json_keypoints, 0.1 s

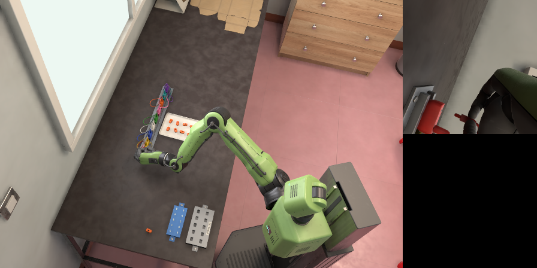R 547 -554 78, 23 -92 -31, 97 24 0, 0, tips 18 38 106, 19 56 107, 7 45 62, -10 43 56. Base. Camera 614 374 1669, -19 -50 -84, -97 24 7
{"arm": {"points": [519.1, -443.4, 115.1, 537.4, -556.6, 78.3, 556.8, -551.7, 78.3], "thumb": [17.9, 37.6, 105.9], "index": [18.7, 55.7, 107.3], "middle": [6.6, 45.1, 62.4], "ring": [-10.2, 42.9, 55.6]}, "base": [0.0, 0.0, 0.000]}

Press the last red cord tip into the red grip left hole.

{"arm": {"points": [518.8, -443.2, 112.0, 536.4, -556.4, 75.0, 555.8, -551.7, 75.1], "thumb": [18.1, 42.7, 103.7], "index": [19.8, 49.7, 103.2], "middle": [6.6, 44.3, 63.1], "ring": [-10.1, 42.0, 56.2]}}
